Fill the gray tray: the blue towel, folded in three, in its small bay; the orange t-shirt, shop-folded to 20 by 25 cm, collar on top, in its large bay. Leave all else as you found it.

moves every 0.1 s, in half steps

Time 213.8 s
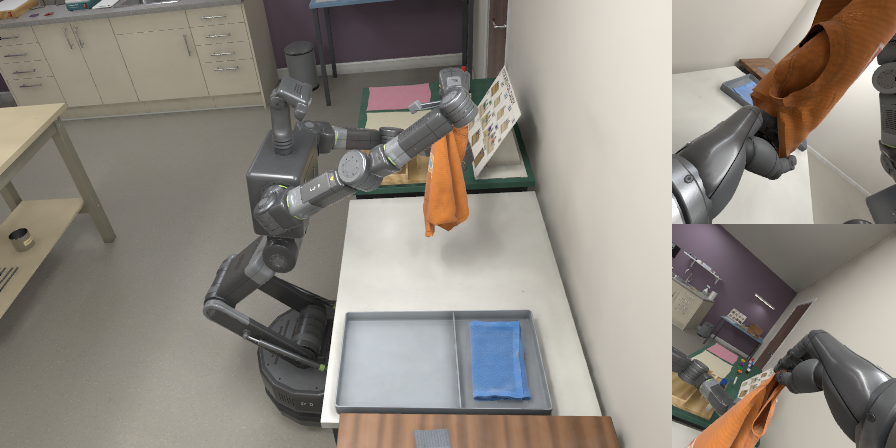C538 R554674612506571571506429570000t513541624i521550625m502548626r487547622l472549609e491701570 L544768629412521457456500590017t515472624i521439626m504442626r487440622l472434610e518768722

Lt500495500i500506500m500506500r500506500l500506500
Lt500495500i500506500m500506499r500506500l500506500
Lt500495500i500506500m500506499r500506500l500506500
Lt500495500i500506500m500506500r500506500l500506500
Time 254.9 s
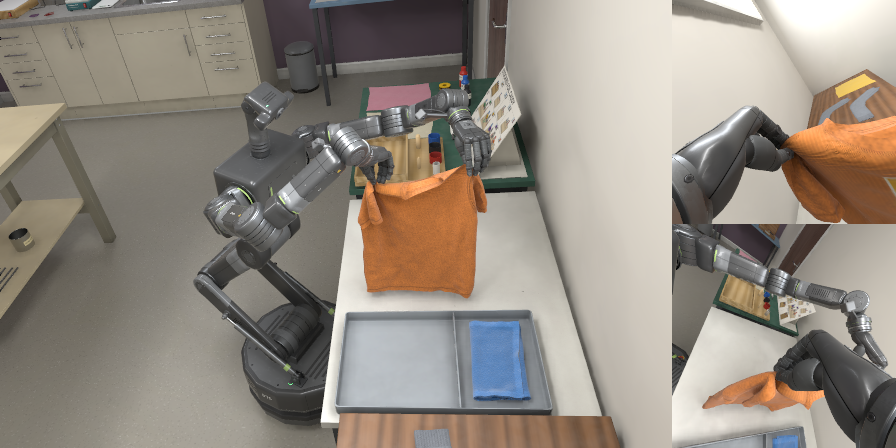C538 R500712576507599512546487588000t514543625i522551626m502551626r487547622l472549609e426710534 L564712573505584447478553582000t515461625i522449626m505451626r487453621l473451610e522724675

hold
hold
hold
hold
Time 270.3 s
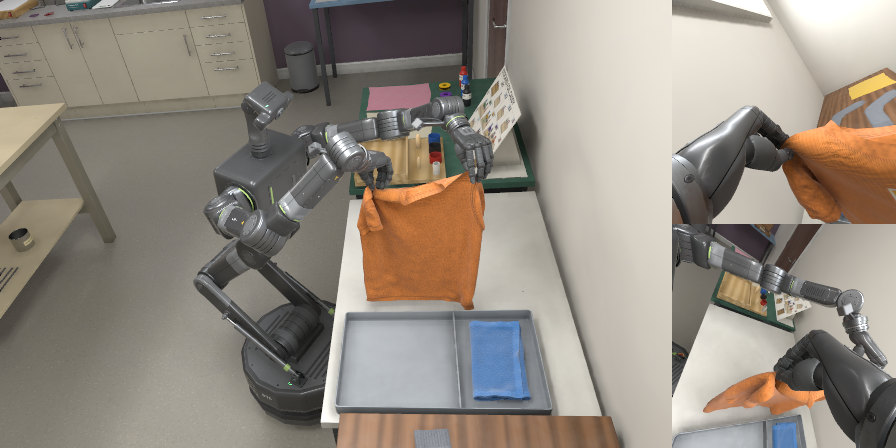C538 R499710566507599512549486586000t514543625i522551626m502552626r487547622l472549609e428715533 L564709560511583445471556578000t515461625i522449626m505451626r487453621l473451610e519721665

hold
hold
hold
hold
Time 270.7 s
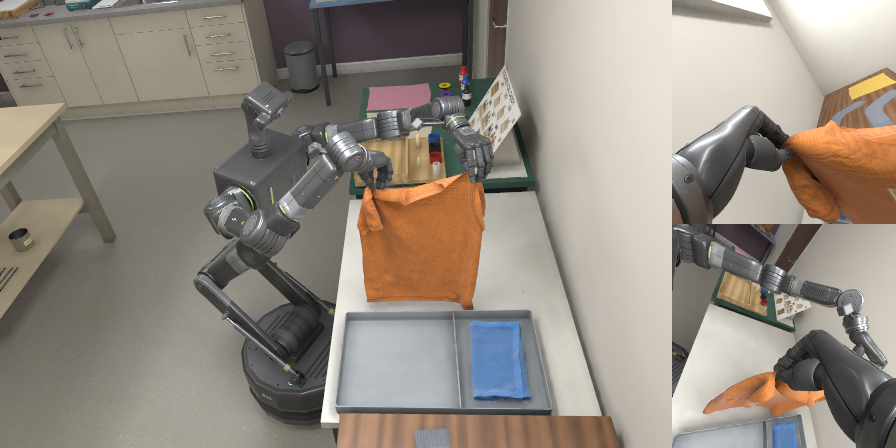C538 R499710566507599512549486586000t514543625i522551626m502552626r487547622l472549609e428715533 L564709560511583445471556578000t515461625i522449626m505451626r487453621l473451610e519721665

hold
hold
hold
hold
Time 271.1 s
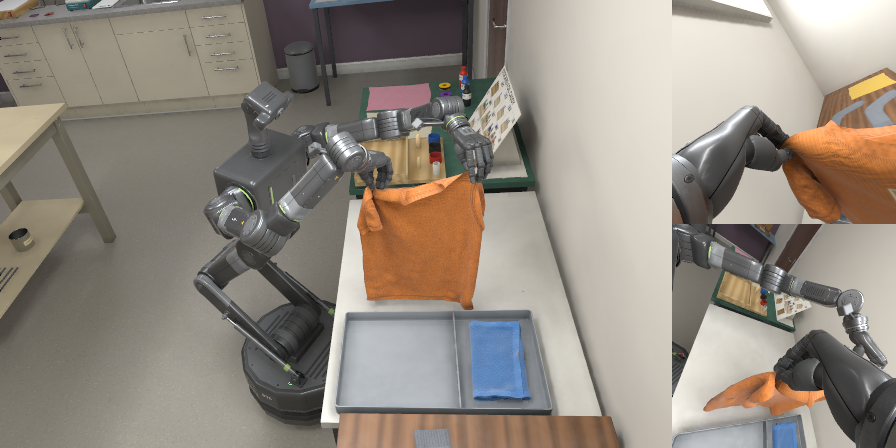C538 R499710566507599512549486586000t514543625i522551626m502552626r487547622l472549609e428715533 L564709560511583445471556578000t515461625i522449626m505451626r487453621l473451610e519721665

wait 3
R496508506 L499510507
R497520512 L498522512501502502500
R500534520 L502536521503504501500
R501540528 L501538528504504500500
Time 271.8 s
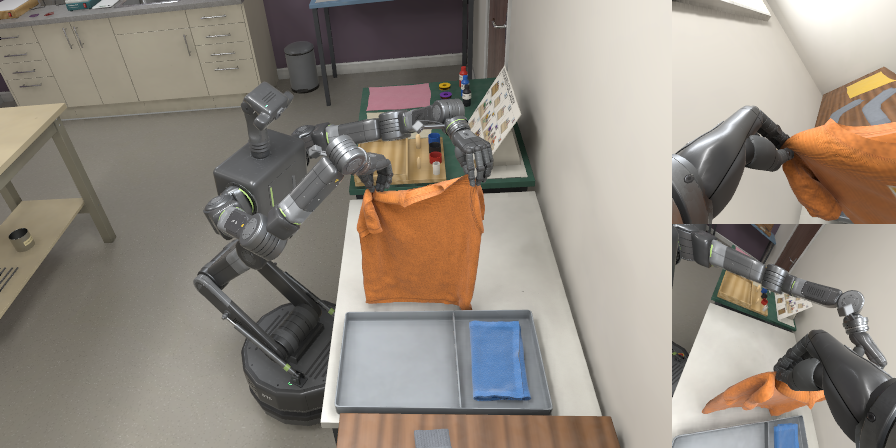C538 R498713568507599512549486586000t514543625i522551626m502552626r487547622l472549609e427717532 L564712561510583445472555578000t515461625i522449626m505451626r487453621l473451610e521724667

R503540538 L503538538504504500500
R503534547498500501500 L504534544504504500500
R503530553 L504528550504504500500
R504528555e510510502 L504526555506504499500
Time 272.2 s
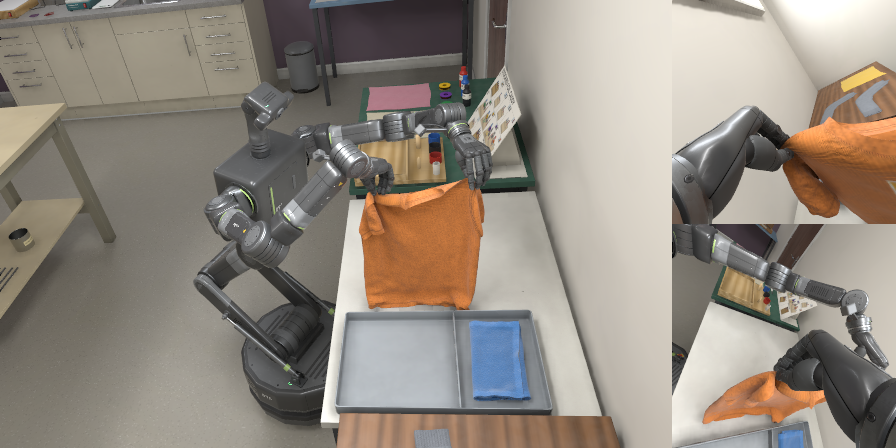C538 R499721576506599511549487586000t514543625i522551626m502552626r487547622l472549609e428722530 L565721570509585448474553581000t515461625i522449626m505451626r487453621l473451610e524729676

R506528554e509506505 L504528555507506501500e510516544
R505528552498500501500 L505530552
R505528552 L504528550504504500500
R504530550500502500500 L504530550504504500500
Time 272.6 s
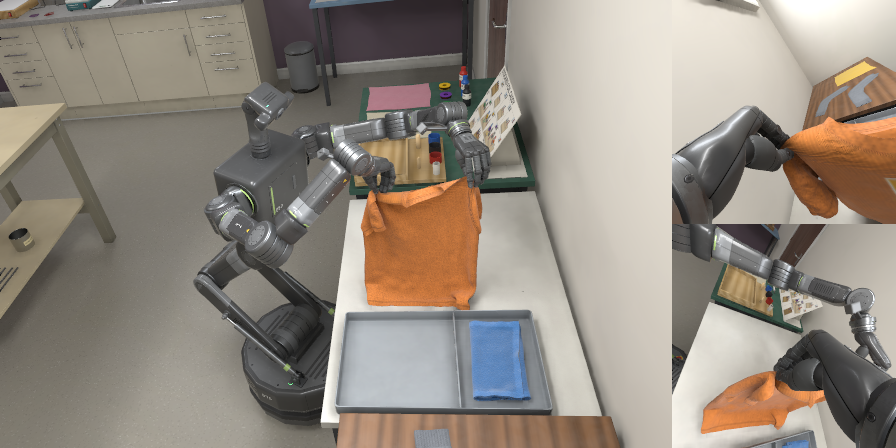C538 R501727587506599510549489586000t514543625i522551626m502552626r487547622l472549609e430723531 L566727580507587450476550583000t515461625i522449626m505451626r487453621l473451610e526733685

R503532549500502500500 L503530549506504499500
R503532547500502500500 L505530548506504499500
R503532549500502500500 L503530547505504502500
R503532549 L503530547505504502500
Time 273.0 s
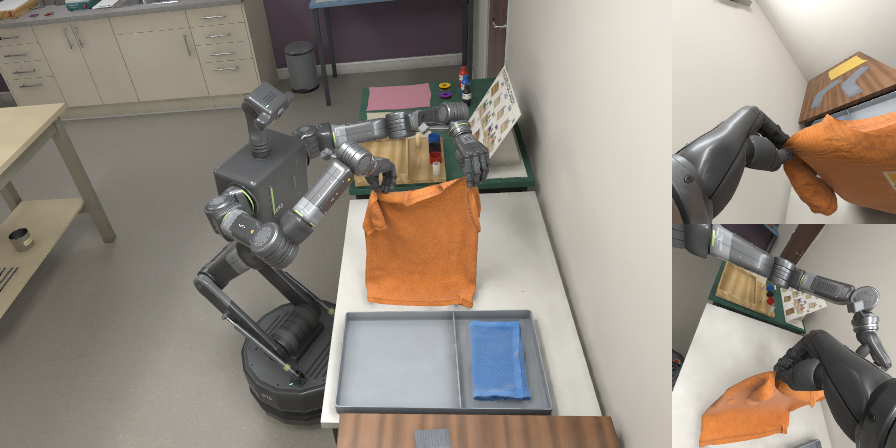C538 R502733595506599510551489586000t514543625i522551626m502552626r487547622l472549609e433726532 L567733589506588453478547586000t515461625i522449626m505451626r487453621l473451610e526738693

R503532547500502500500 L504532546504504500500
R503532547498502501500 L504532546504504500500
R503532547e516502513 L504534546504504500500
R503534547500502500500 L502532545506504499500
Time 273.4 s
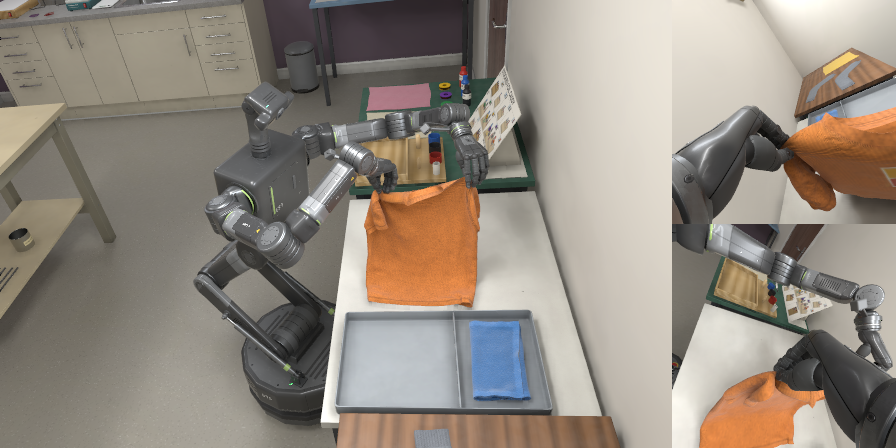C538 R503741606505600509552490585000t514543625i522551626m502552626r487547622l472549609e436727535 L569740599504590456480544588000t515461625i522449626m505451626r487453621l473451610e526742700

R502534545500502500500 L502534545506502499500
R503536542 L501534543506502499500e492514538
R503536542501502502500 L504536544e492514538
R504536544 L503534542504502498500
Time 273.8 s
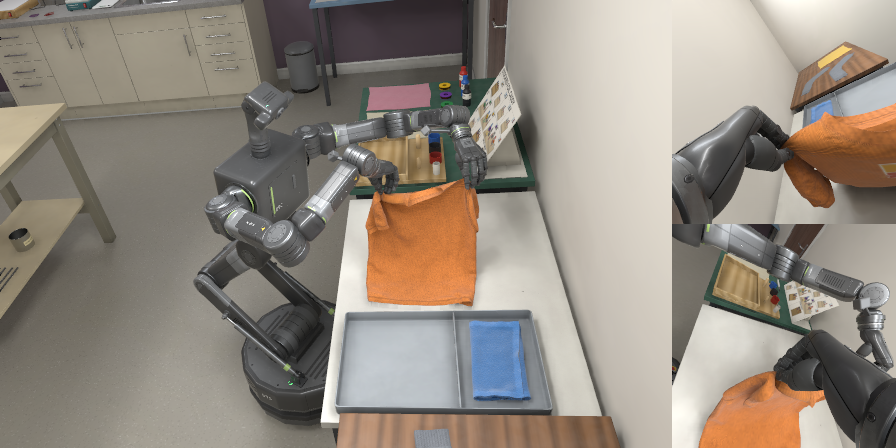C538 R504748613505600508553490585000t514543625i522551626m502552626r487547622l472549609e440729537 L569747607504591459482541589000t515461625i522449626m505451626r487453621l473451610e525745708

R504536544501502502500 L503536542504502498500
R502538545 L501536543506502499500
R501538543 L503536542506502499500
R501538543501502502500 L503536542506502499500
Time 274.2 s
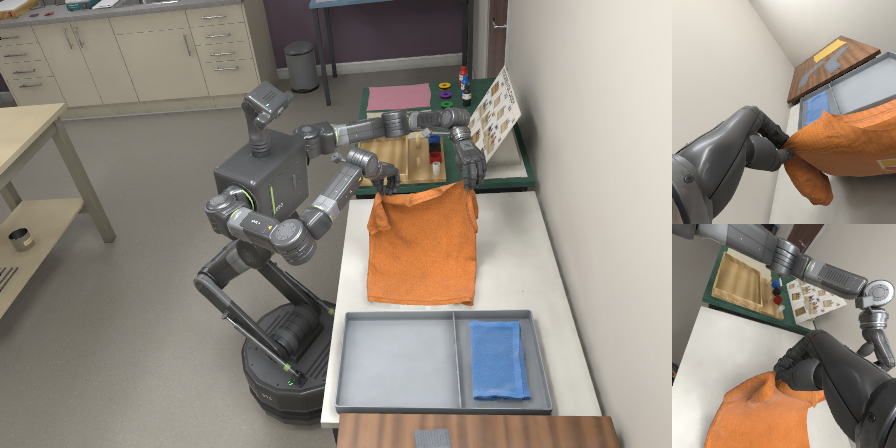C538 R505756624503600509554491584000t514543625i522551626m502552626r487547622l472549609e444731541 L571756617504592462483538591000t515461625i522449626m505451626r487453621l473451610e523748715

R502538540 L502538540
R503538542499502503500 L500538541504502498500
R503538542e521506524 L503538542506502498500
R503538542501500502500e522506526 L503536542506502499500
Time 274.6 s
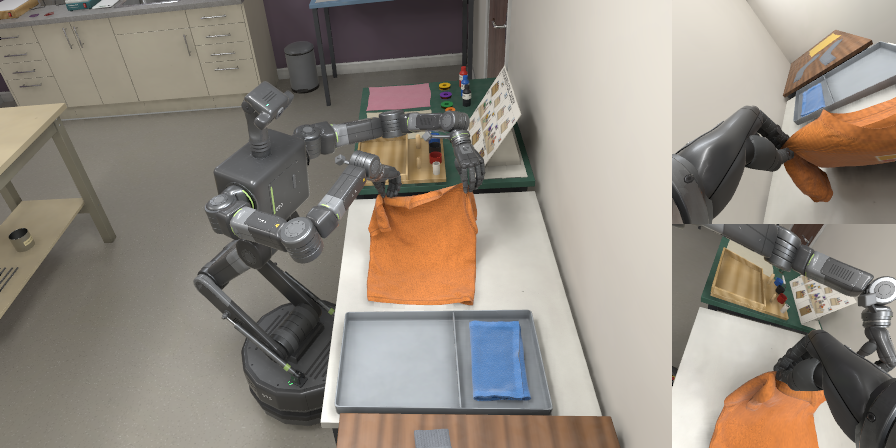C538 R506764632501600508555492583000t514543625i522551626m502552626r487547622l472549609e448734546 L572764626504594465484535592000t515461625i522449626m505451626r487453621l473451610e521751721

R502538540 L502536540504502500500
R501540539501502502500 L501540539504502500500
R502538540 L501538539506502498500
R502540540501502502500 L502538540506502498500
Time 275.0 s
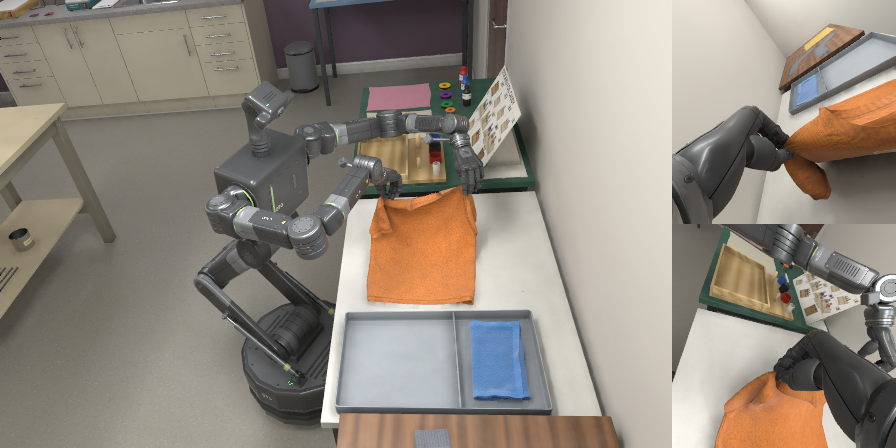C538 R507773640500600508555493583000t514543625i522551626m502552626r487547622l472549609e452736550 L573772634504595468486532594000t515461625i522449626m505451626r487453621l473451610e518754726

R502540540 L502538540504502500500
R501540539501500502500 L502540540504502500500e488504523
R501540539501502502500 L501542539504502500500
R503542538 L502540536504502500500
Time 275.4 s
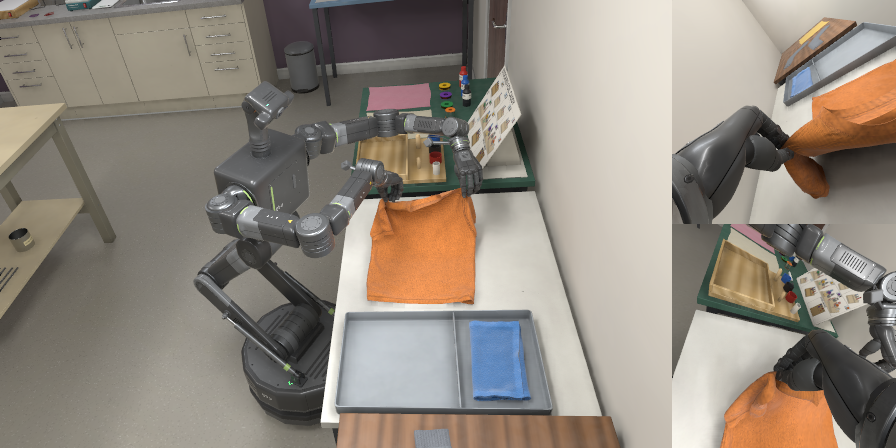C538 R508781648499600509556493583000t514543625i522551626m502552626r487547622l472549609e456740556 L574780642504596471487530595000t515461625i522449626m505451626r487453621l473451610e515755731

R501542539501502502500 L502542536504502500500
R502542536 L502542536504502500500
R502544536501502502500 L501542539504502500500
R502542536e514518533 L500540537504504500500
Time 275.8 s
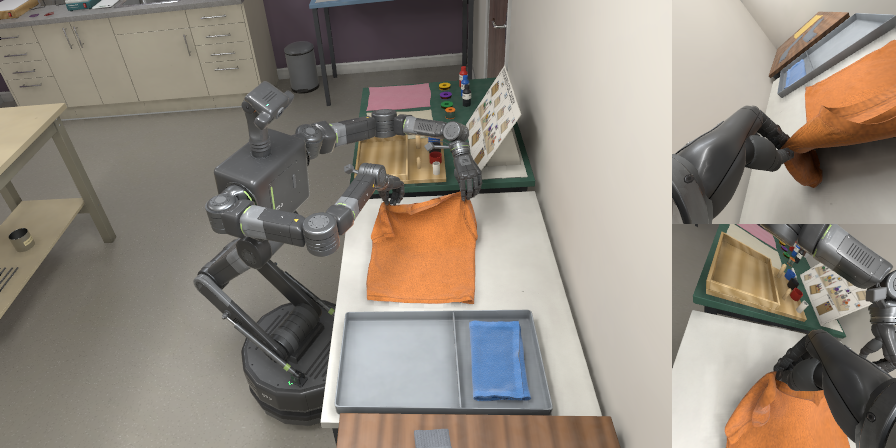C538 R509790656497600509557494582000t514543625i522551626m502552626r487547622l472549609e459744562 L574789650503596473488527596000t515461625i522449626m505451626r487453621l473451610e513757734

R501542539501502502500e516516537 L502542536504504500500
R501542539 L502544536504502500500
R501544539501500502500 L503542538504502500500
R502542536501502502500e510540539 L503540538504502500500
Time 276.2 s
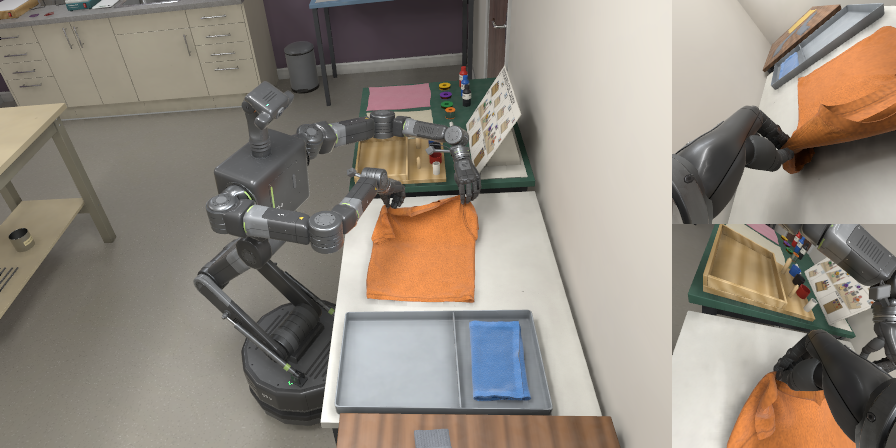C538 R510799663496599509558495582000t514543625i522551626m502552626r487547622l472549609e462748569 L575798657502597476490524597000t515461625i522449626m505451626r487453621l473451610e512759736

R503540538e508550540 L500540537504502500500
R499540539501502502500e507550543 L501540539504502500500
R502540540501502502500e504548544 L502540540
R502538540503504501500e502548545 L503536542502500499500
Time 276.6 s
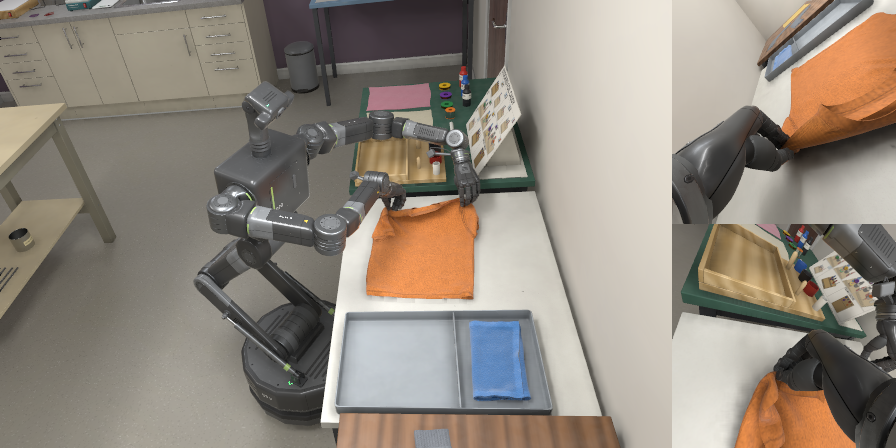C538 R511807671494599510559495581000t514543625i522551626m502552626r487547622l472549609e463758577 L576807665502598478491522597000t515461625i522449626m505451626r487453621l473451610e510760738

R503538542503504503500e500546546 L500538541502500499500
R500536541503504503500 L500536541
R502530534 L502528534
R499522524503502501500e498524531 L500520526
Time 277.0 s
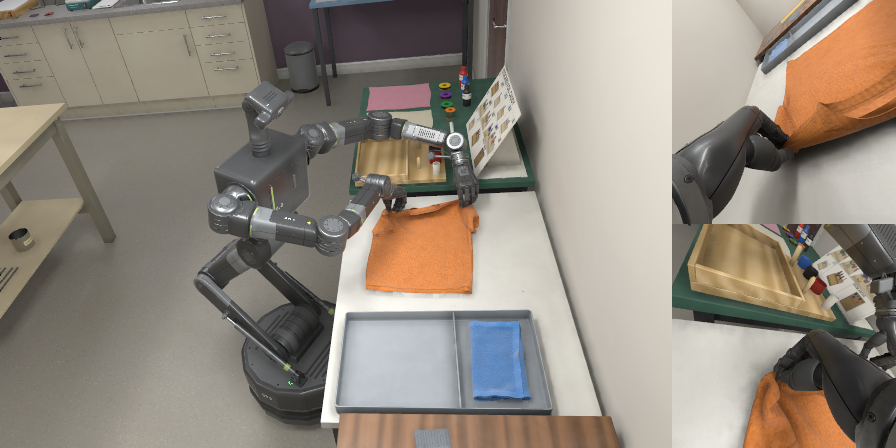C538 R511814679493599512561495579000t514543625i522551626m502552626r487547622l472549609e463765585 L577814672502598479491521597000t515461625i522449626m505451626r487453621l473451610e508762740

R498510512e498520520 L499510513
R497502503
hold
hold
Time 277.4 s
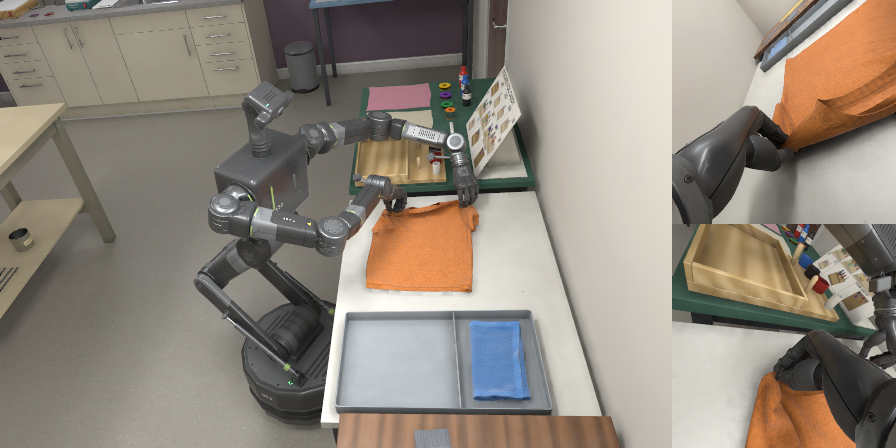C538 R512816681492599513561495579000t514543625i522551626m502552626r487547622l472549609e463767586 L577816675502598479491521597000t515461625i522449626m505451626r487453621l473451610e508762740

hold
L497496499
hold
R497498497 L498496494
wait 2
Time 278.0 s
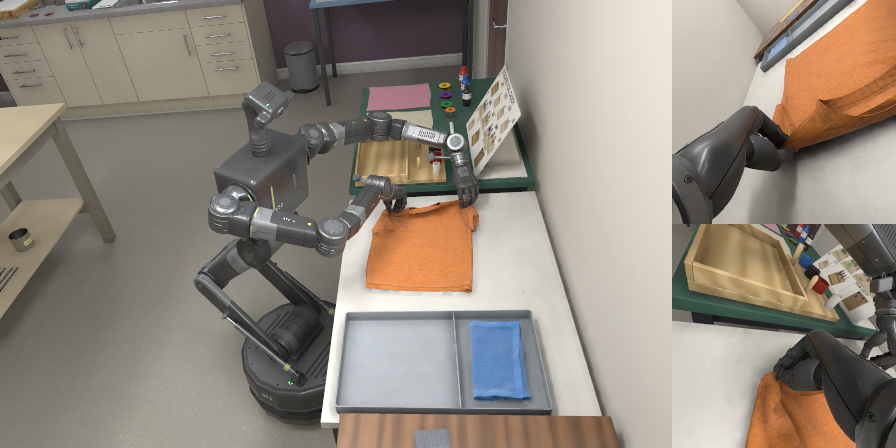C538 R512817681492599513561495579000t514543625i522551626m502552626r487547622l472549609e463768586 L577816674502598479491521597000t515461625i522449626m505451626r487453621l473451610e508762740

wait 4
Rt505530485i497482492m502492495r500502500l500502501 Lt504469485i498517492m500508495r500497501l499498500
Rt503510494i498497497m501503498r499511501l498509502 L498496501t502488494i499502498m499496498r499488501l499493500
Rt502488499i499513500m501515500r499520500l499519501 Lt501508499i500487500m499486499r499484501l499481500
Rt502480500i500517500m501512499r500516500l501521500 Lt501515500i501484500m499484499r500484500l499481500
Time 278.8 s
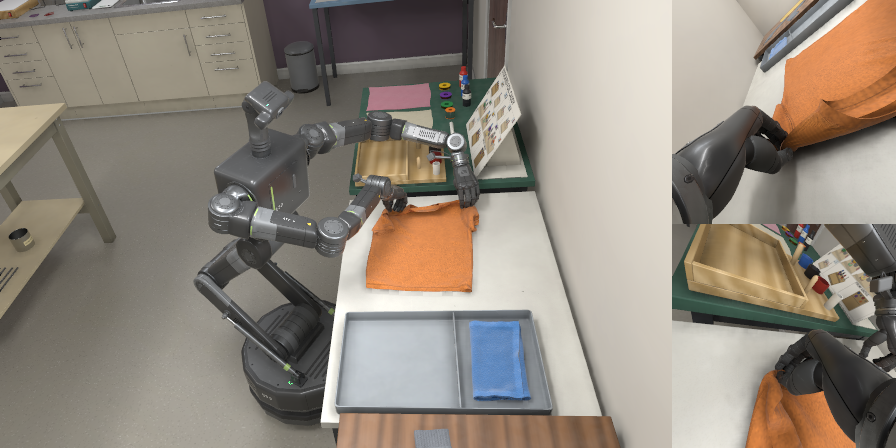C538 R512817681492599513561495579004t514540623i521558626m503561625r487561622l471563610e463768586 L577816675502598479491521597005t515462623i521442626m504442625r487440622l471439610e508762740

Rt502477501i500517499m501514500r501508499l503509499 Lt501519501i500482499m500485500r501491499l501486499
Rt500488501i500509499m501507500r501506500l501505499 Lt500511501i500491499m500491500r501492499l501493499
Rt500497500i500502499l500502499 Lt500503500m500496500
Ri500499500r500503500 Li500501500
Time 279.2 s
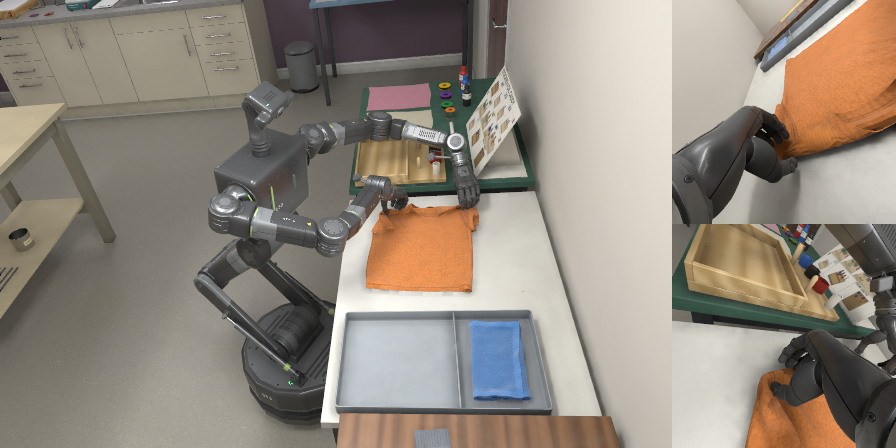C538 R512817681492599513561495579031t515523624i521570625m504570625r488569622l472571609e463768586 L577816675502598479491521597032t515477624i521430625m504430625r488431621l472428609e508762740

Rt500501500 L496496500t500499500
R497496499m500499500
Rt500501500i500501500r500498500l500498500 L496494502
R497494499t500506499i500499500r500496500l500495500
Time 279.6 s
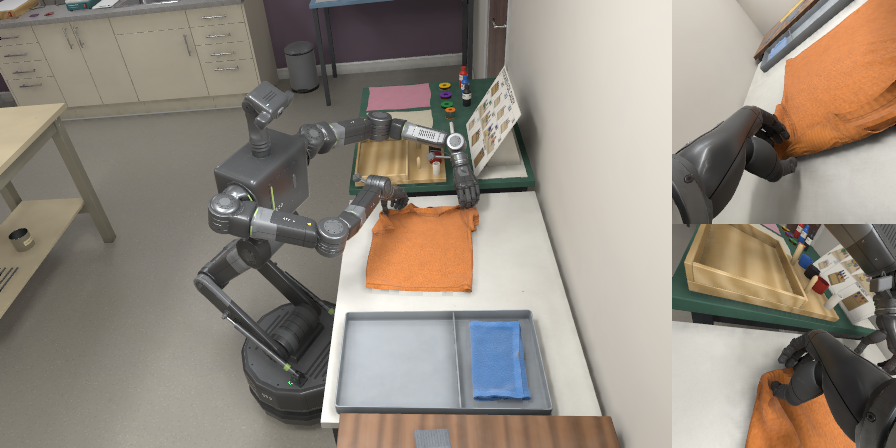C538 R512816681492599513561495579030t515524624i521570625m504569625r488569622l472571609e463767586 L577816675502598479491521597031t515476624i521431625m504430625r488430621l472428609e508762740

Rt499500500i500500501r500501500l501500500 L499494503
R498494501t500499500l500502500 L499494503
Rl500503500 L499492503
R498494501 L497492503
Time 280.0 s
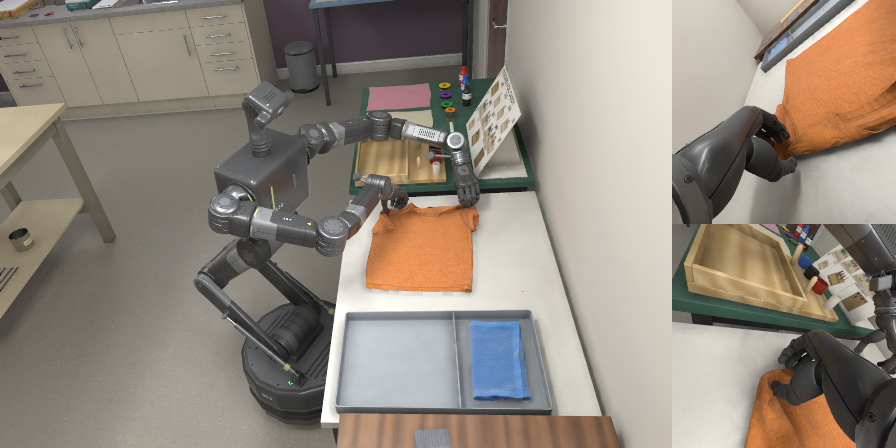C538 R512816681492599513561495579029t515525624i521569626m504569625r488570622l472571609e463767586 L577815675502598479491521597031t515476624i521431625m504430625r488430621l472428609e508762740

R496494502 L498492505
R497492503 L498492505
R497492503 L498490505
R499492503 L498490505
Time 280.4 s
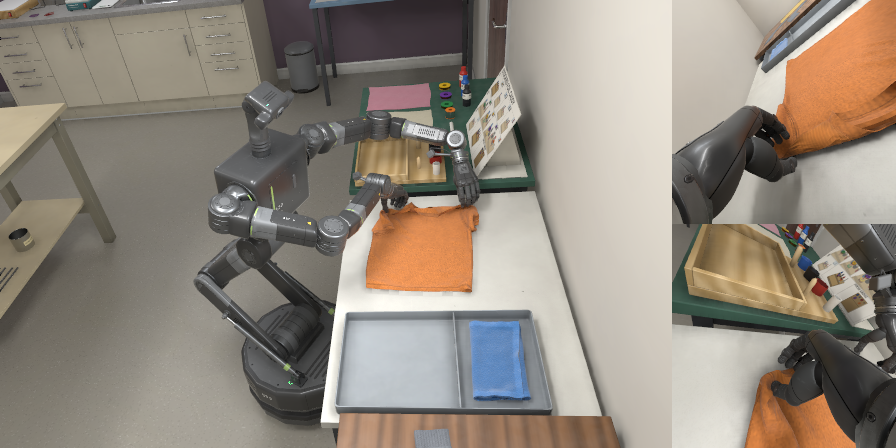C538 R512815681492599513561495579029t515525624i521569626m504569625r488570622l472572609e463767587 L577814676502598479491521597031t515476624i521431625m504430625r488430621l472428609e508761741

R498490501500502500500 L499488507
R498488501 L499486509502498499500
R496484502501504502500 L498482512504498500500
R497478503501504502500 L498480512504496500500
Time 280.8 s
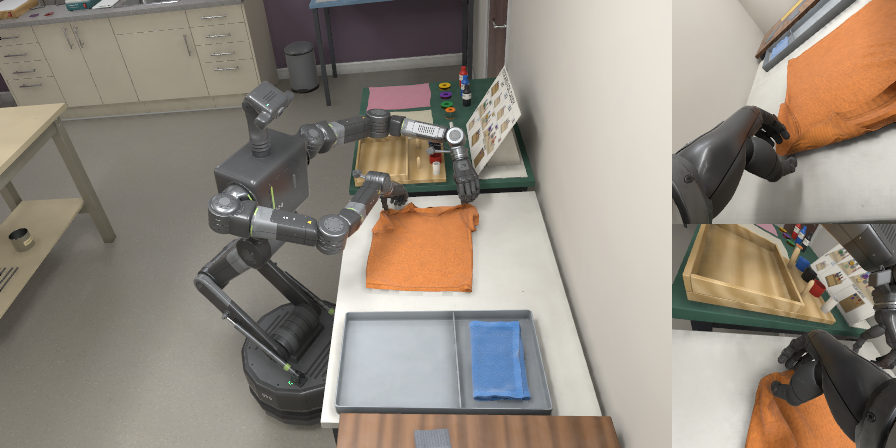C538 R512813682492599513563495578029t515525624i521569626m504569625r488570622l472572609e463766587 L578811679502598481490519598031t515476624i521431625m504430625r488430621l472428609e507760742

R499472503501506502500 L499476513504496500500
R499466503503506501500 L500472515504496500500
R498466501503506501500 L500470515507496501500
R498466501501504502500 L498472512507496501500
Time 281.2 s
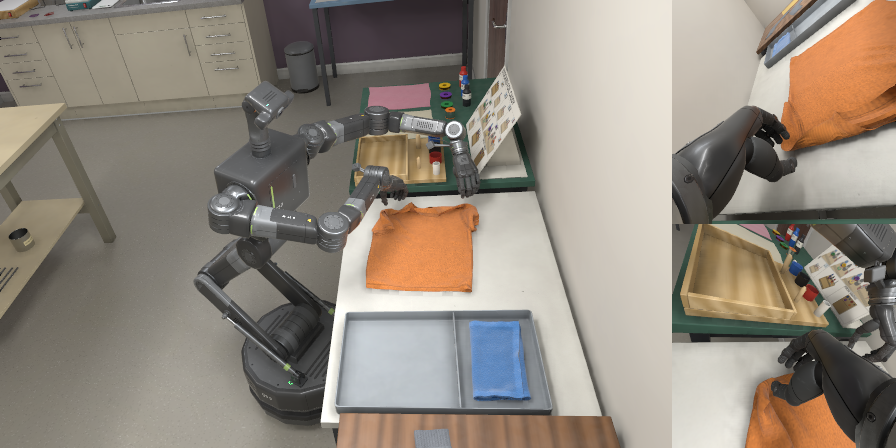C538 R512807683491599515566495575029t515525624i521569626m504569625r488570622l472572609e464763587 L578807682502599485487515598031t515476624i521431625m504430625r488430621l472428609e507758743

R497468499499508503500 L496472506504494500500
R497468497499514503500 L494472502504490500500
R497470493496518502500 L496472500505486502500
R499470487496520500500 L495472498505484502500
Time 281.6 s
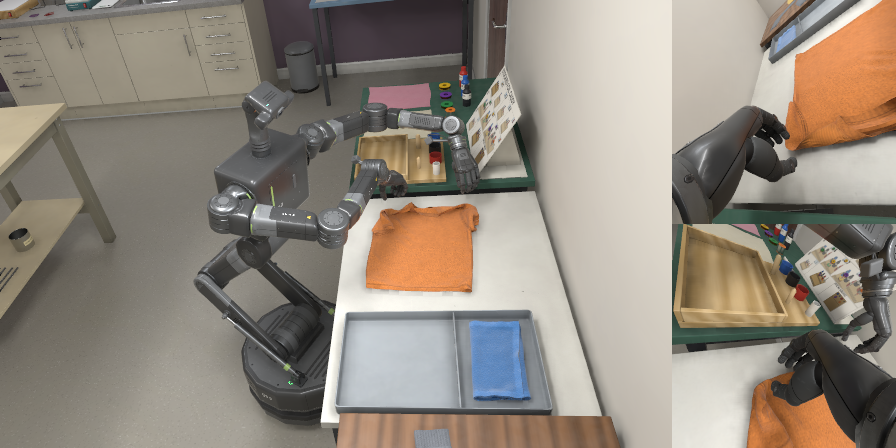C538 R512801682491599514573497569029t515525624i521569626m504569625r488570622l472572609e465760586 L578802682502599488480512597031t515476624i521431625m504430625r488430621l472428609e506755745

R498472481496520500500 L495472498503484503500
R501472476496520502500 L493472499503482503500
R500472470494520502500e502470488 L492472497505482502500
R500472465494522502500e502460484 L490472498505484502500
